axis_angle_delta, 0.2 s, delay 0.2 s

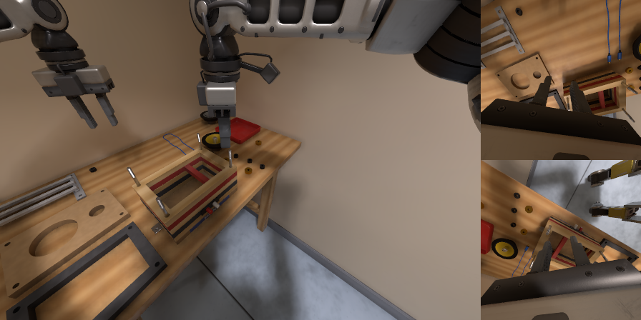R 436 32 1111, 0 0 -100, -100 -3 0, 37. L 502 351 1116, 0 0 -100, 29 -96 0, 37. Base. Head 0 40. Camera 125 0 1304, 77 0 -64, 0 -100 0

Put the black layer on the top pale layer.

right position: 0.0 -0.1 0.0; rotation: 0.28 -0.75 -0.60 0.1
left position: 0.0 0.0 0.0
base: 0.0 0.0 1.7
